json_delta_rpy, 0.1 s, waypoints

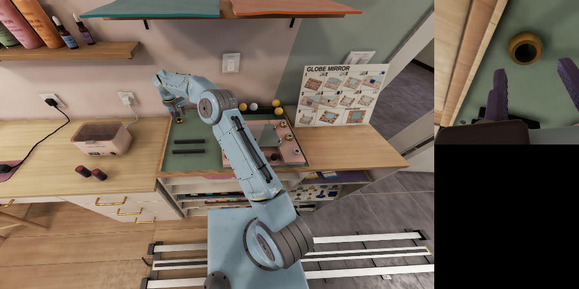R 618 381 59, -1 1 -100, 64 -77 -1, 51. Base. Camera 15 181 576, 62 -3 -79, -4 -100 0

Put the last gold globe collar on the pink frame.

{"arm": {"position": {"x": 2.1, "y": 1.9, "z": -9.0}, "rotation": {"roll": 0.1, "pitch": 0.0, "yaw": -0.1}}, "base": {"forward": -0.1, "left": -0.3, "turn_left": 0.0}}
